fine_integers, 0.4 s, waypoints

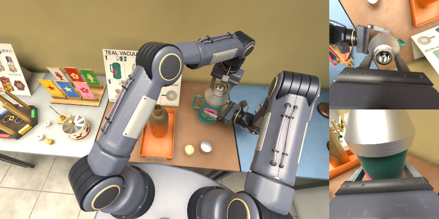R 539 -126 105, 45 85 -27, 88 -47 0, 103. L 541 -123 244, 0 0 -100, 32 95 0, 63. Base. Head 13 58. Camera 41 14 799, 51 12 -85, 22 -97 0
53924,-12550,10531,-18009,-10827,-13654,10343,54079,-12350,24379,-5124,-30983,-43,6257,0,0,0,2260,10116

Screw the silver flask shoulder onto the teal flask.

53919,-12543,10522,-18189,-10758,-13647,9346,54053,-12414,24395,5953,-30832,-70,2258,37,-66,0,2230,10095
